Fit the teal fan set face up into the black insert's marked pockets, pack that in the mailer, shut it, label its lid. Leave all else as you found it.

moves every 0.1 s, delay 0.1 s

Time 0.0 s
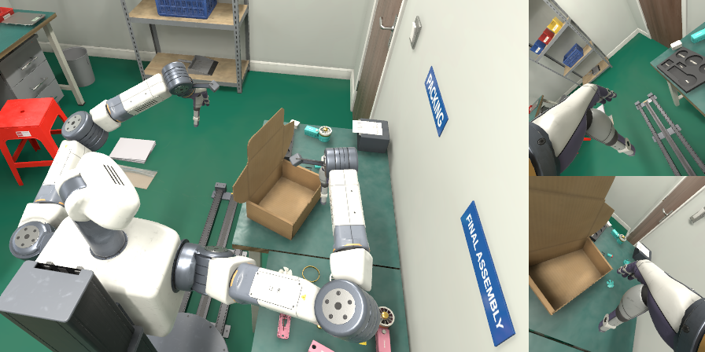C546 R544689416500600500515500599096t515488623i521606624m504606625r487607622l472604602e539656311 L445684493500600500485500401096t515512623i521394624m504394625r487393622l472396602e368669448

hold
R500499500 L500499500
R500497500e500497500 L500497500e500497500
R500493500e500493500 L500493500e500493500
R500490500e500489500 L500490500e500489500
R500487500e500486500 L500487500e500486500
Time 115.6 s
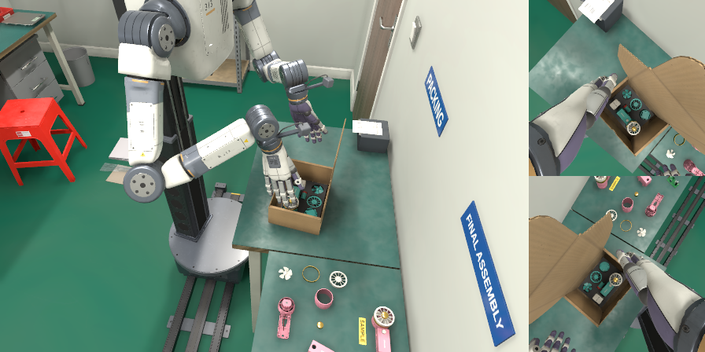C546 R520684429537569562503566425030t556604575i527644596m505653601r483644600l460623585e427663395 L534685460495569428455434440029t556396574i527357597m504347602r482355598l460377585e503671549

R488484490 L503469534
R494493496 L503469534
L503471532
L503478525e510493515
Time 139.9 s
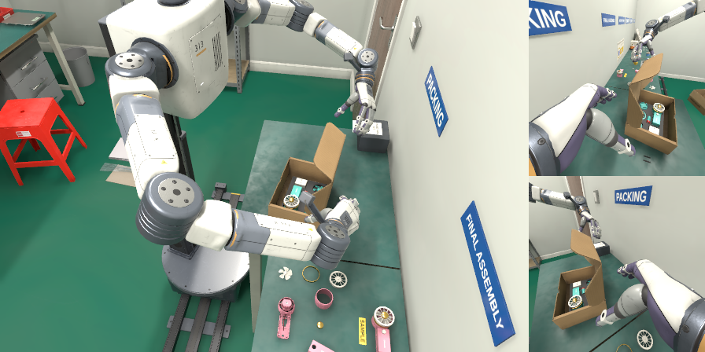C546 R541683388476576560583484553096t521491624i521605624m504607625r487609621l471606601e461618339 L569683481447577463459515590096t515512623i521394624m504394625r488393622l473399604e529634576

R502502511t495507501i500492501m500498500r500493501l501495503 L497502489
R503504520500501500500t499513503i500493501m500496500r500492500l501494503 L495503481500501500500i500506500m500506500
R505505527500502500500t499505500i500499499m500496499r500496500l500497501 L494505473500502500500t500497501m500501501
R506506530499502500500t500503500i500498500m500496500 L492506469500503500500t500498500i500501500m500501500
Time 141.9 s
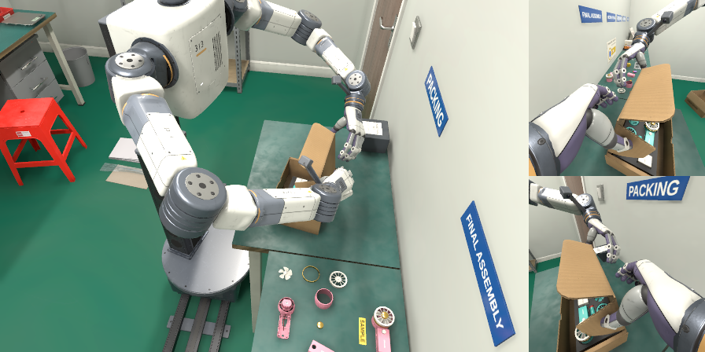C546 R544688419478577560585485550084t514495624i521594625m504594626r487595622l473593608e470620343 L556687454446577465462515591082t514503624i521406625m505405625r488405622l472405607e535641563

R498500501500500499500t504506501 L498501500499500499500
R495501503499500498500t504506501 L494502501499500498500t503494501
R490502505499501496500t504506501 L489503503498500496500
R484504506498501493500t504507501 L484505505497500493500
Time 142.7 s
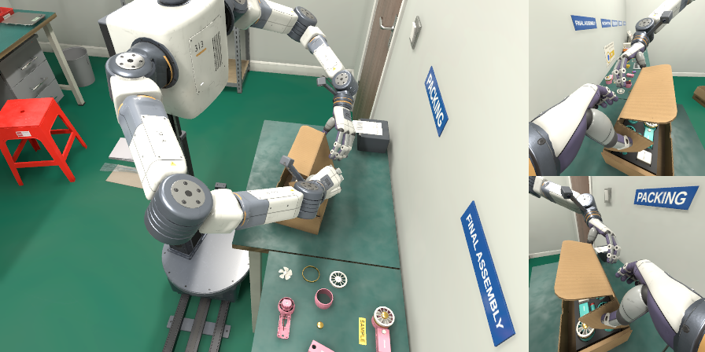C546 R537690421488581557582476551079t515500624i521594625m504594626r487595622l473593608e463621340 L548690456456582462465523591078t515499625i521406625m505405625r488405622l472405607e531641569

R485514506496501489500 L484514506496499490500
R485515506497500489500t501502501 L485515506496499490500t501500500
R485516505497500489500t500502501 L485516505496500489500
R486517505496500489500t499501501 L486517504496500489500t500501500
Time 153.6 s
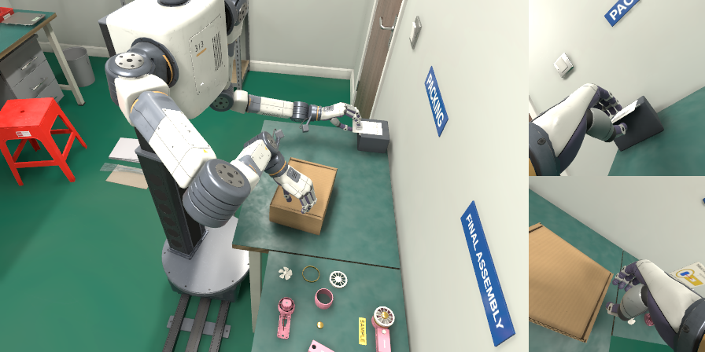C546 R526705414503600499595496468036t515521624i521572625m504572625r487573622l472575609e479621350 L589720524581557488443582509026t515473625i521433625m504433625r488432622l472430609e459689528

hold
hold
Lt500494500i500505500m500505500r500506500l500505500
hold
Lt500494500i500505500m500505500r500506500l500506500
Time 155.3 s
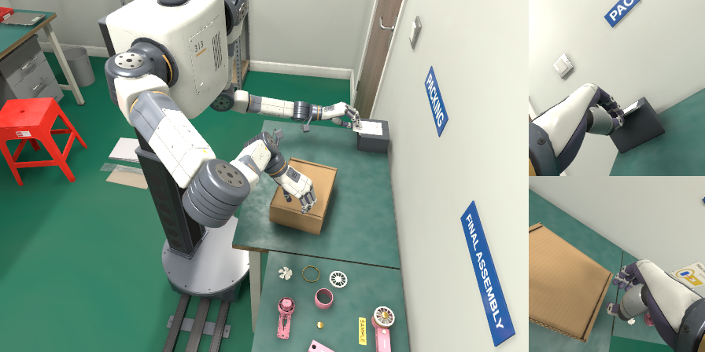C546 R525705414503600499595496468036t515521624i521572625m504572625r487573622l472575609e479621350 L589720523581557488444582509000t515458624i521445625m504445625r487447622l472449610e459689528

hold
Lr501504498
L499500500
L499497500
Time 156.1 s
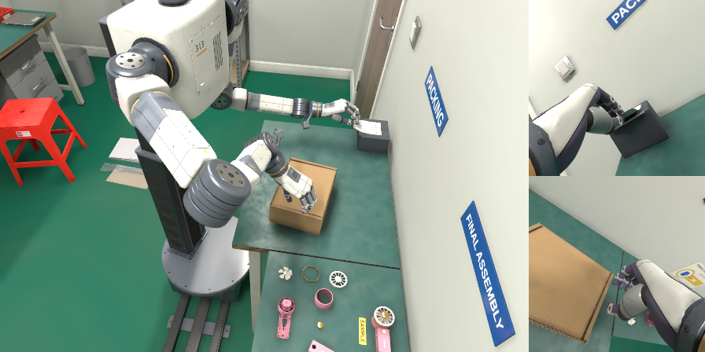C546 R526705414503600499595497468036t515521624i521572625m504572625r487573622l472575609e479621350 L588715524581557488443582509000t515457624i522447625m504446625r488450621l472449610e457689530

L481466502
L476462503500501500500
L473463497500505500500
L473470486500512501500
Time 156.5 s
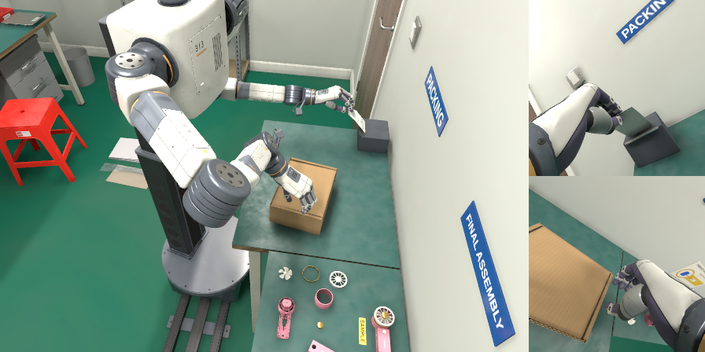C546 R526705414503600499595497468036t515521624i521572625m504572625r487573622l472575609e479621350 L579700524581558487443582509000t515457624i520447626m504446625r488451621l472450610e447685539

L475481476501517501500
L481491473501519501500
L485496471501519501500
L486497471500519501500
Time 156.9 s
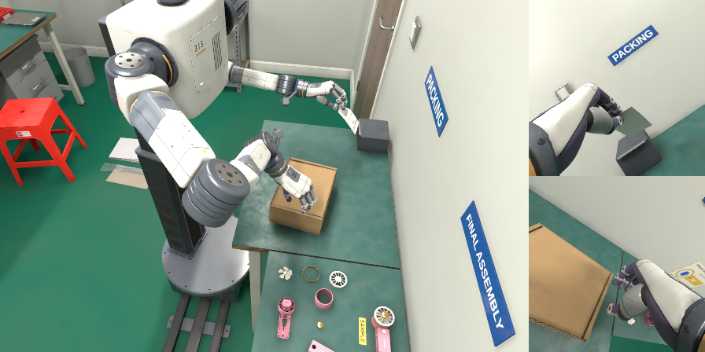C546 R525705414503600499595496468036t515521624i521572625m504572625r487573622l472575609e479621350 L569693514575559469446581524000t515457624i520447626m504446625r488451621l472450610e443676558

L485497472501519501500
L485496472501520501500
L486497472501519502500
L487498471501519502500
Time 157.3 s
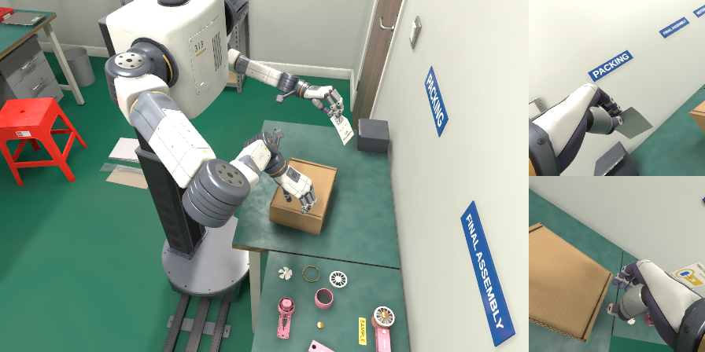C546 R525705414503600499595496468036t515521624i521572625m504572625r487573622l472575609e479621350 L563692501562561451453579539000t515457624i520447626m504446625r488451621l472450610e451670572

L487497470501520501500e532489519
L487497471501519501500e534490515
L486498470501519501500
L486499471501519501500
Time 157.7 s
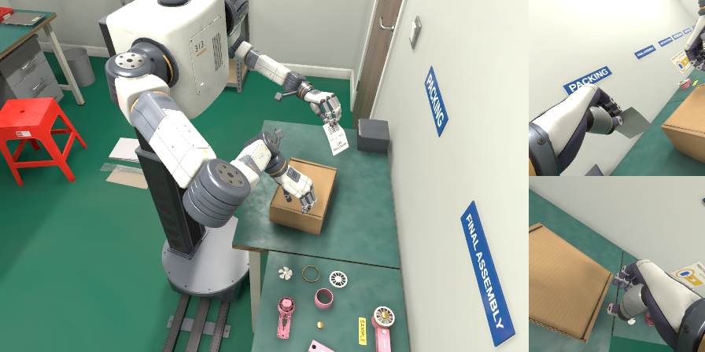C546 R526705414503600499595496468036t515521624i521572625m504572625r487573622l472575609e479621350 L557691488545563437465578552000t515457624i520447626m504446625r488451621l472450610e464664581

L487499471501519501500
L487499471501519501500
L487499470501519500500
L486500470501519500500
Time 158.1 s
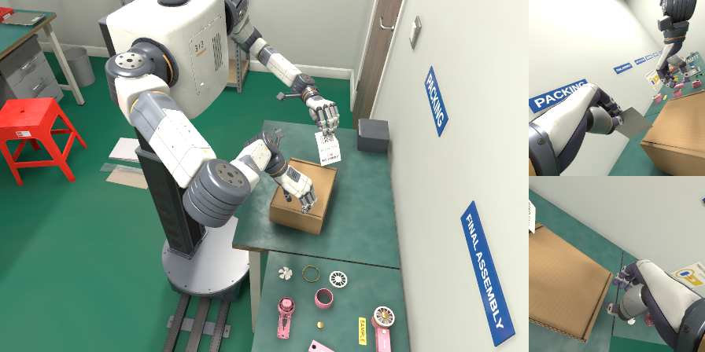C546 R526705414503600499595496468036t515521624i521572625m504572625r487573622l472575609e479621350 L550691475526564428479577561000t515457624i520447626m504446625r488451621l472450610e481660584

L486500470502520501500
L487500470502520501500t502490497i500509496
L487500470502519500500
L486500469501519500500
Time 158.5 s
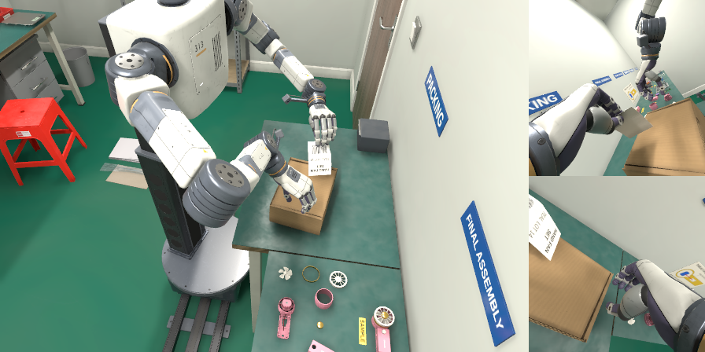C546 R526705414503600499595496468036t515521624i521572625m504572625r487573622l472575609e479621350 L544691462504566425497575566000t515458624i521447626m504446625r488451621l472450610e498659581

L486500469501519500500e530508473
L486500468502519500500e528509469
L488500472502517500500
L491499478501513501500
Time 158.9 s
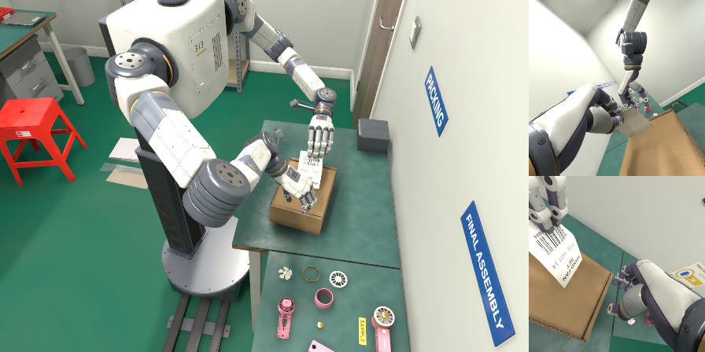C546 R526705414503600499595496468036t515521624i521572625m504572625r487573622l472575609e479621350 L537691449484568428515574566000t515457624i521447625m504446625r488451621l472450610e511662570

L494500487501508501500
L497500494500504500500
hold
hold
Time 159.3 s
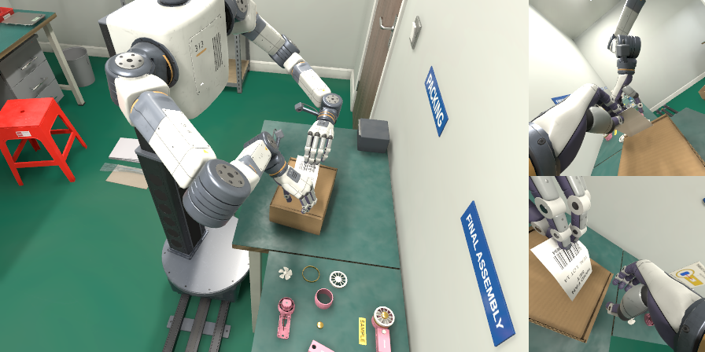C546 R526705414503600499595496468036t515521624i521572625m504572625r487573622l472575609e479621350 L535691444476568431522573565000t515457624i521447625m504446625r488451621l472450610e517663562

hold
L500504499
L499510497
L498516495
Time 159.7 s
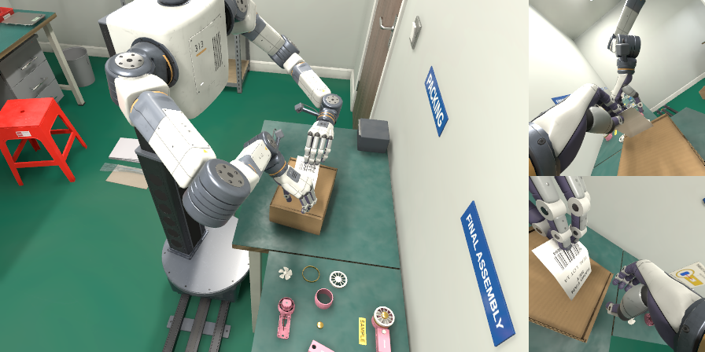C546 R526705414503600499595496468036t515521624i521572625m504572625r487573622l472575609e479621350 L535692444476568431522573565000t515457624i521447625m504446625r488451621l472450610e517664562

L498520496
L500520501
L502519507
L504517511
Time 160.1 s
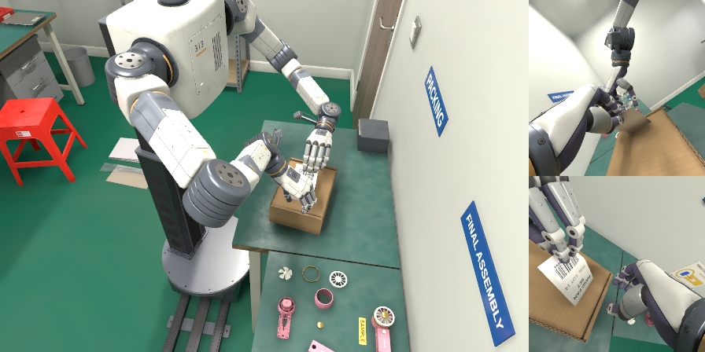C546 R526705414503600499595496468036t515521624i521572625m504572625r487573622l472575609e479621350 L535700443476568431522573564000t515457624i521447625m504446625r488451621l472450610e515667559

L504516511
L504515510
R500500501 L503515509
R503503509 L503515507
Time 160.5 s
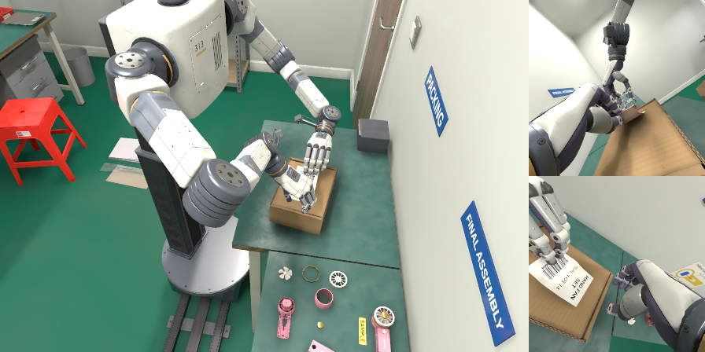C546 R526705414503600499595496468036t515521624i521572625m504572625r487573622l472575609e479621350 L536707448476568430522573564000t515457624i521447625m504446625r488451621l472450610e513668560

R506507520 L502514506
R510511532e524515525 L502511505
R512513538e528517532 L502508504
R510516533e521518528 L501505503
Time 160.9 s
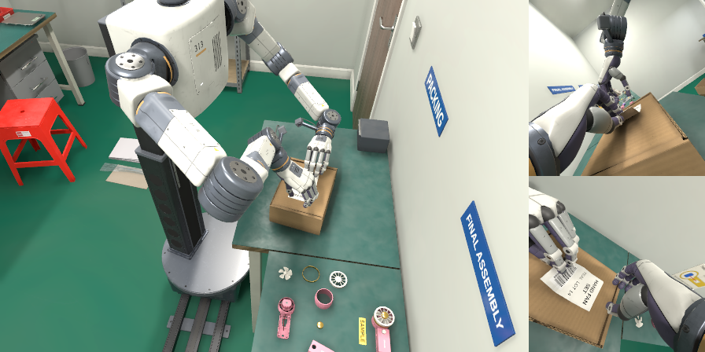C546 R528708424503600499595497468036t515521624i521572625m504572625r487573622l472575609e485625356 L537712450476568431522573564000t515457624i521447625m504446625r488450621l472450610e512669559

R507517522e512517521
R504515511e506512513
R501513505
R500510502
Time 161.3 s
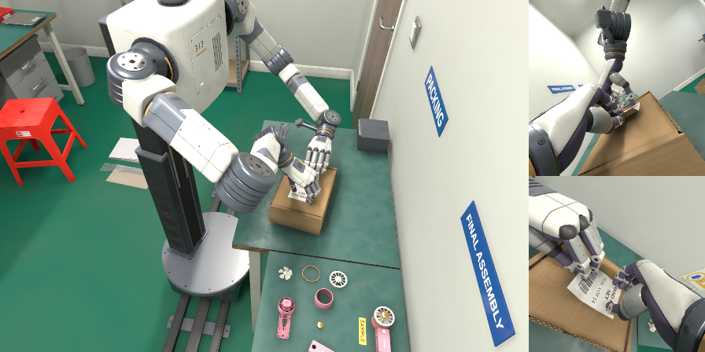C546 R531714432503600498595497468036t515521624i521572625m504572625r487573622l472575609e491632366 L537713451476568431522573564000t515458624i521447625m504446625r488450621l472450610e512670559

R500507501
Lt502490496m500503499r500501499
hold
R500505499
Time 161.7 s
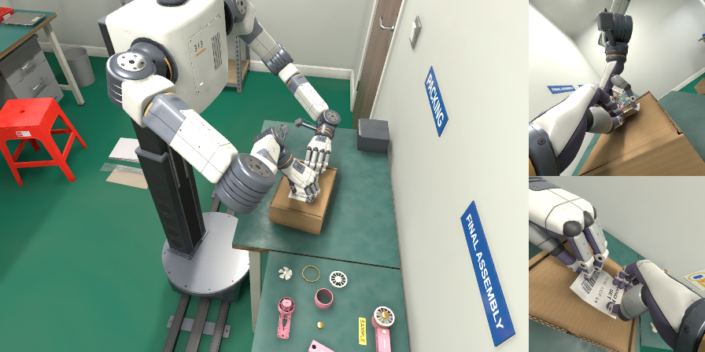C546 R531716433503600499595497468036t514521624i521572625m504572625r487573622l472575609e491633367 L537713451477568431522573564000t515458624i521447625m504446625r488450621l472450610e512670559

Rt502500500
Rt502500501
Rt503500501m500501500
hold
L502501500
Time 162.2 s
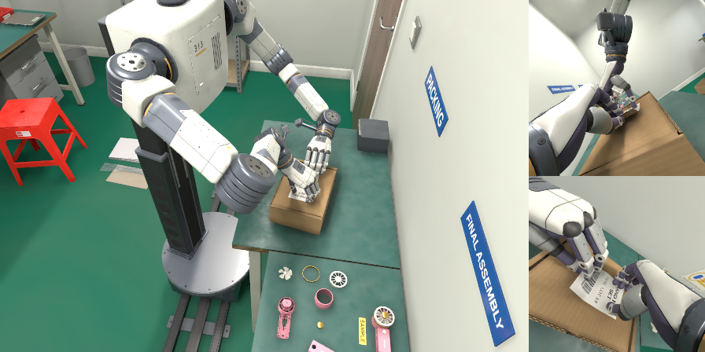C546 R531716433503600499595497468036t514521624i521572625m504572625r487573622l472575609e491633367 L537713451477568431522573564000t515458624i521447625m504446625r488451620l472450610e512670559

hold
hold
Rt504500500 Lt501492497i500506497m500502499
Lt500497499i500502499m500501500
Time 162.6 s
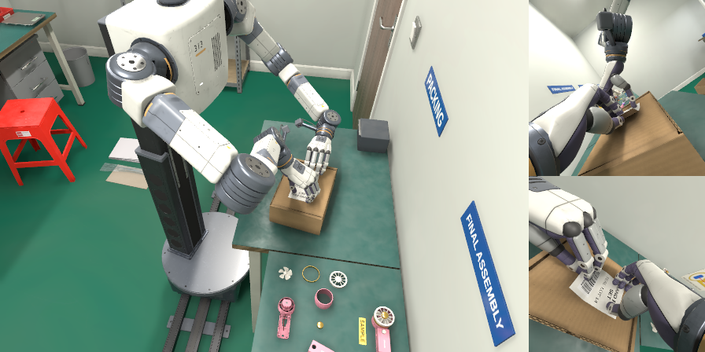C546 R531716433503600499595497468036t514522624i521572625m504573625r487573622l472575609e491633367 L537713451477568431522573564000t515458624i521447625m504446625r488450620l472450610e512670559

Rt504499500 Lt500501500i500499500m500499500r500499500l500499500
Lt500503500i500497500m500497500r500496500l500496500
Lt500505500i500495500m500494500r500494500l499495500
Rt504500501 Lt500510500i500492500m500492500r500490501l500486500
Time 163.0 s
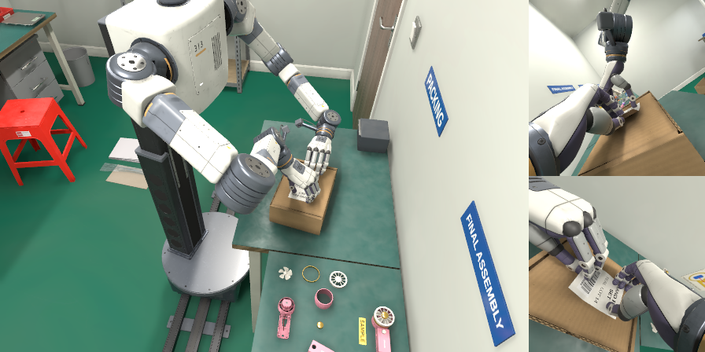C546 R531716433503600499595497468036t514521624i521572625m504573625r487573622l472575609e491633367 L537713451477568431522573564000t516460624i521445625m504444625r488448620l472447610e512670559

Rt505500501 Lt499510500m500494500r500491501l500492500
Lt499509500r500493501l500494500
Lt499507500l501497500
hold
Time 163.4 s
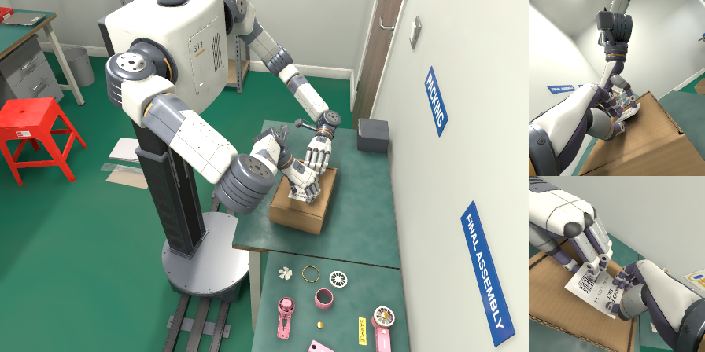C546 R531716432503600499595497468036t515521624i521572625m504573625r487573622l472575609e491633366 L537713450477568431522573564017t515470624i521438625m504438625r488438621l472438610e512670558

hold
Lt499502500
Lt499501500
Lt499500500
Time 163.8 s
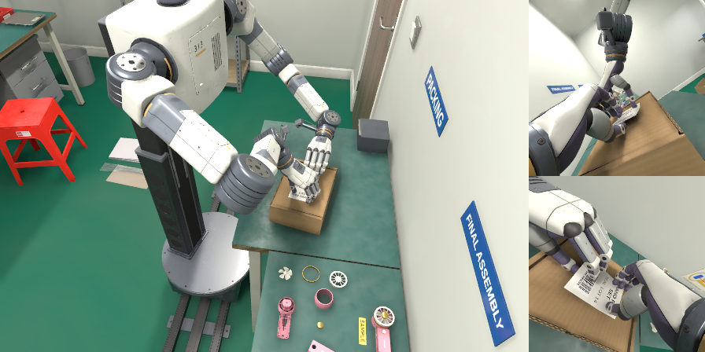C546 R531716432503600499595497468036t515521625i521572625m504573625r487573622l472575609e491633366 L537713450477568431522573564020t515472624i521438625m504437625r488437622l473435610e512670558

Lt500498500
Lt501497500
L501500500t501497500
L502500504
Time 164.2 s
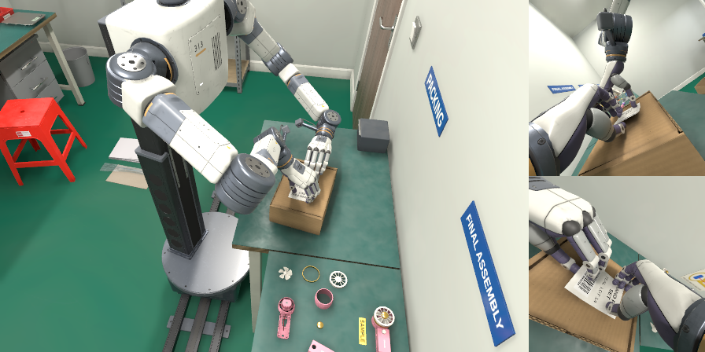C546 R531716432503600499595497468036t515521625i521572625m504573625r487573622l472575609e491633366 L537713451477568431522573564018t515470624i521438625m504437625r488437622l473435610e512670559

L504499509
L506498515
Rt504500500 L508497520
L508495525500498500500
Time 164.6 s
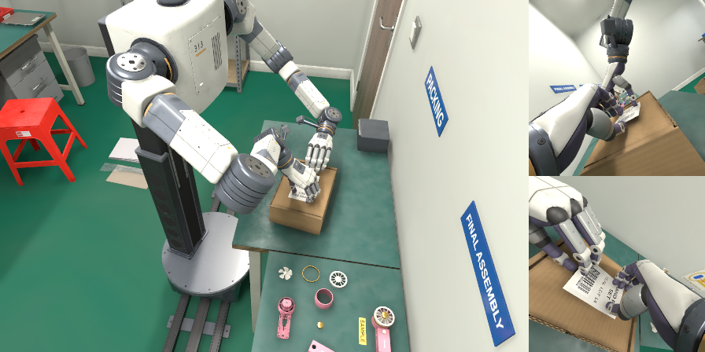C546 R531716432503600499595497468036t515521625i521572625m504573625r487573622l472575609e491633366 L539712455477568431522573565016t515469624i521438625m504437625r488437622l473435610e512669561

L506493529500495500500
R500502500 L501490533500489500500
R500499502 L496487534500484500500
R503497511 L493484534500481500500
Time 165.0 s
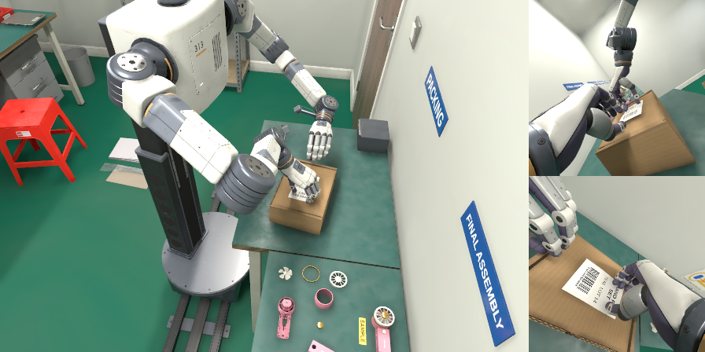C546 R531716432503600499595497468036t517521624i521572625m504573625r487573622l472575609e491633366 L540708468485568429514573567016t515469624i521438625m504437625r488437622l473435610e507663571

R506497521t499500500e511503516 L493484533500481500500
R507500522t497500500 L492484534500481500500e461477533
R507504517e505511514 L493485532500482500500
R504505509t498500500e497515506 L494488526500485500500
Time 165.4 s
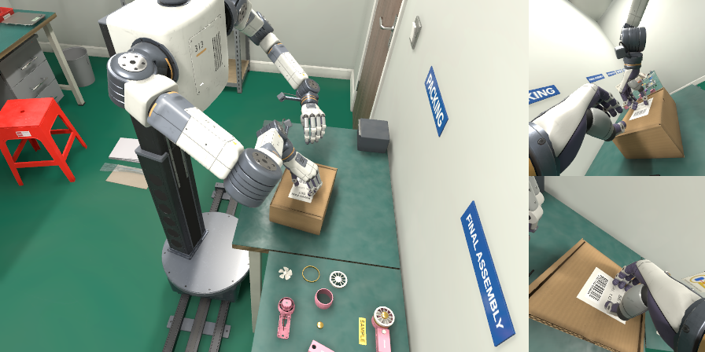C546 R533715440503600499595497468036t517521624i521572625m504573625r487573622l472575609e495634372 L538701482505569427496573568016t515469624i521438625m504437625r488437622l473435610e492653587

R501505503e494513501 L496492518500489500500
R500505499 L498497509
L500500503
R501502499
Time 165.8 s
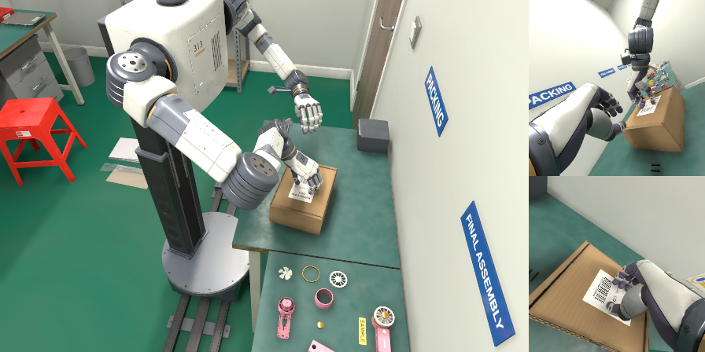C546 R534716442503600499595497468036t514522624i521572625m504573625r487573622l472575609e494639373 L536698488515569429487573567016t515469624i521438625m504437625r488437622l473435610e481647593

R501499501 L501501500
R504497510
R507497520
R507500522
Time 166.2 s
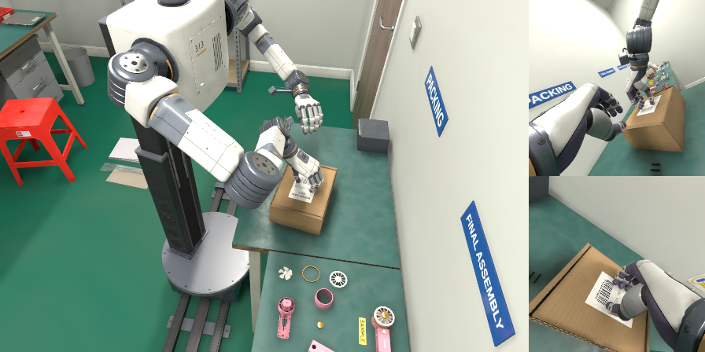C546 R535715444503600499595497468036t515521624i521572625m504573625r487573622l472575609e494639375 L537698488514569429487573567016t515469624i521438625m504437625r488437622l473435610e481648593

R506504518e508504517
R503506509
R501505503
R500505500
